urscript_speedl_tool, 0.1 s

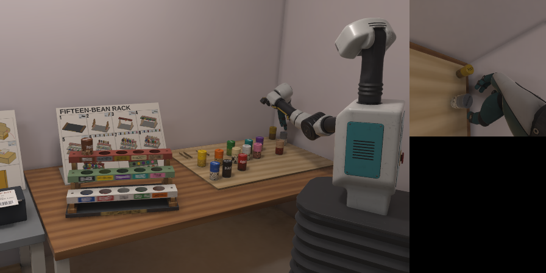R 432 500 1959, 26 97 -2, 6 0 100, 56, tips 15 11 124, 24 82 125, 7 82 125, -10 40 66, -21 39 59. Base. Camera 612, 1 28 96, 100 -4 0

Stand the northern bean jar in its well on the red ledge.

speedl(in_tool([0.025, 0.001, 0.091, 0.00, 0.00, 0.00]), a=5)
rq_move(107)
set_thumb([0.000, 0.000, 0.000])
set_index([0.000, 0.000, 0.000])
set_middle([0.000, 0.000, 0.000])
set_ring([0.000, 0.000, 0.000])
set_little([0.000, 0.000, 0.000])
set_base([0.000, 0.000, 0.00])
